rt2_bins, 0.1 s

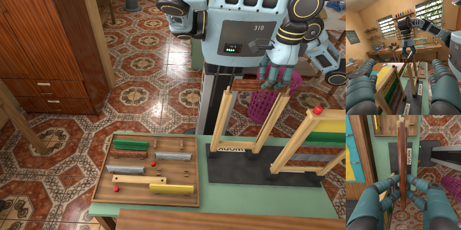R 396 17 1187, 2 0 -100, -100 0 -2, 7, tips 19 -12 129, 19 11 129, -19 11 129, -19 -12 129. L 315 323 1295, 35 -93 -7, -92 -33 -22, 112, tips 19 66 131, 19 -66 131, -19 -66 131, -19 66 131. Base. Camera 890 -250 1556, -69 -2 -73, -4 100 1

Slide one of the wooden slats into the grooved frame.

0 128 128 120 128 128 128 255 128 128 128 128 128 128 128 128 128 128 128 128 128 128 128 128 128 128 0 128 128 128 128 128 128 128 128 128 128 128 128 128 128 128
